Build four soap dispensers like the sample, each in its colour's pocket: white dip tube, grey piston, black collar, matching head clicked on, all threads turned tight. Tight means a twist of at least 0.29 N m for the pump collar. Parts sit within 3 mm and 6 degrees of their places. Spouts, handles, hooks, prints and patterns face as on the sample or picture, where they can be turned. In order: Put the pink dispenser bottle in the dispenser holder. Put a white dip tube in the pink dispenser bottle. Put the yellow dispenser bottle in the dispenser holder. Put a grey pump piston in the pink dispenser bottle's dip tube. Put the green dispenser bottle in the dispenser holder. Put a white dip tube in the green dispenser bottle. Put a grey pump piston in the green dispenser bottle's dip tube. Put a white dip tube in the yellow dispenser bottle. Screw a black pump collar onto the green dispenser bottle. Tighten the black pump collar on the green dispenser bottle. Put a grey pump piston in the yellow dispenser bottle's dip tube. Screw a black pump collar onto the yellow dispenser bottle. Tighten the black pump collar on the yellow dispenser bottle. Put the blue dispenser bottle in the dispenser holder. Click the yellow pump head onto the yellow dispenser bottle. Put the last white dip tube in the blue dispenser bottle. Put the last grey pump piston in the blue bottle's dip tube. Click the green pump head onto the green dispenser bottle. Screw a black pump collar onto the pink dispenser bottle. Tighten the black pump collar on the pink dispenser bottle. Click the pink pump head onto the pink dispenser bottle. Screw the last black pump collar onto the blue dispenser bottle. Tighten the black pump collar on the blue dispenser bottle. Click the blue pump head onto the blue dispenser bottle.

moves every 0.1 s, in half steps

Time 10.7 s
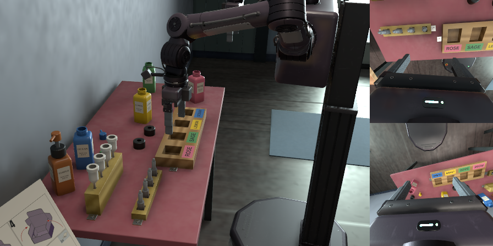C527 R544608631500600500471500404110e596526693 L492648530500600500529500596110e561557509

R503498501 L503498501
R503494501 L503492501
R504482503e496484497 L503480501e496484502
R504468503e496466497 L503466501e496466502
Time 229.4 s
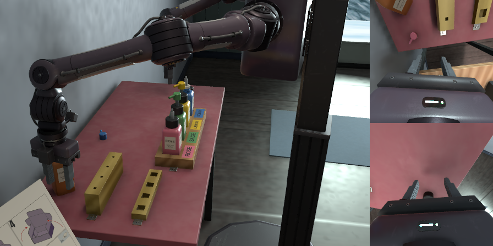C527 R484680706500600500476500597066e546574695 L418661472500600500591500460049e491567474

B487531442
B489525454
B491517467
B495509483
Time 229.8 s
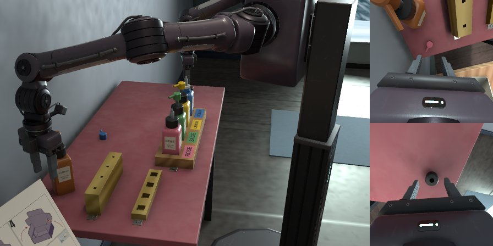C527 R503680707500600500488500599066e565574686 L407662483500600500585500448049e478567476

hold
hold
hold
hold
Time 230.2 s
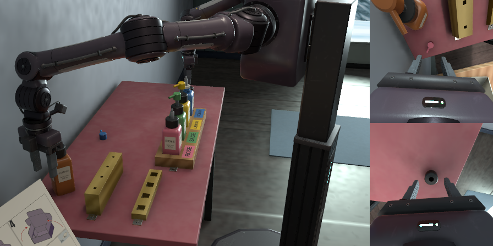C527 R503681707500600500488500599066e566574686 L407661484500600500585500448049e477567476

hold
hold
hold
hold
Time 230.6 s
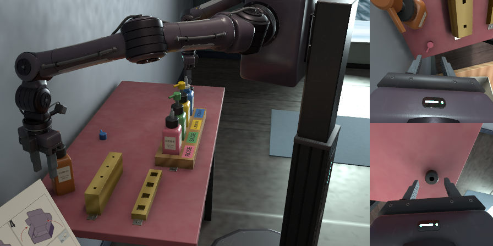C527 R503680707500600500488500599066e566574686 L407661483500600500585500448049e477567476

hold
L504518503
L504542503
L503564505
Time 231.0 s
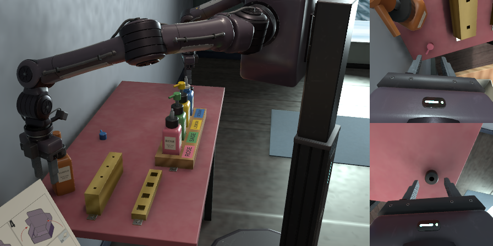C527 R503680707500600500488500599066e566574686 L407666483500600500585500448049e477569477

L501574506
L503560505
L504538505
L504520503
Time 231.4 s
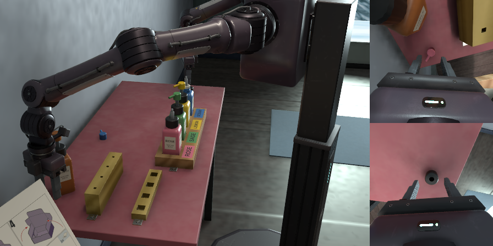C527 R503680707500600500488500599066e566574686 L407680485500600500585500448049e474575481

L503510501
L503504501
hold
hold
hold
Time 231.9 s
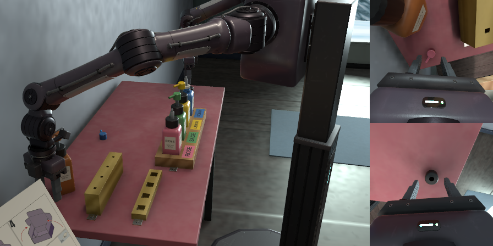C527 R503680707500600500488500599066e566574686 L406682485500600500585500448049e474576481

L503514501
L503532501
L503538501500498500500
L502536504
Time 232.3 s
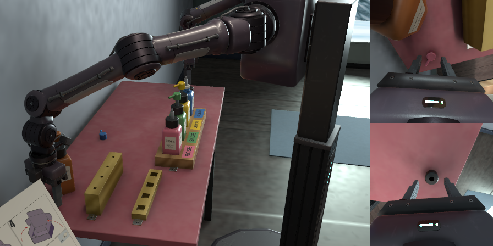C527 R503680707500600500488500599066e566574686 L406687485500600500586500449049e473580484

L504534503
L504528500
L504514500
hold
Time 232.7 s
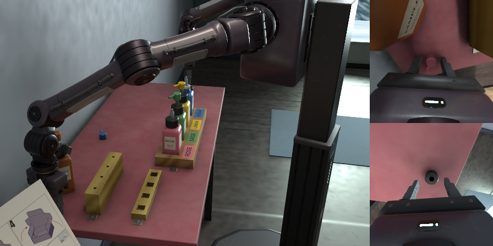C527 R503680707500600500488500599066e566574686 L406694485500600500586500449049e472584487

hold
L502496499500500500465
hold
hold
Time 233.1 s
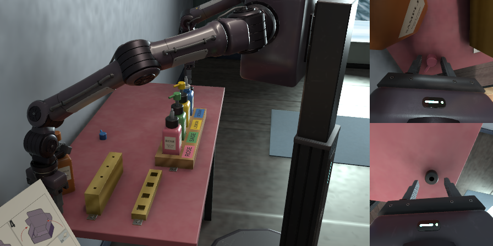C527 R503680707500600500488500599066e566574686 L406694485500600500586500449049e472584487

L504498500
hold
hold
hold
hold
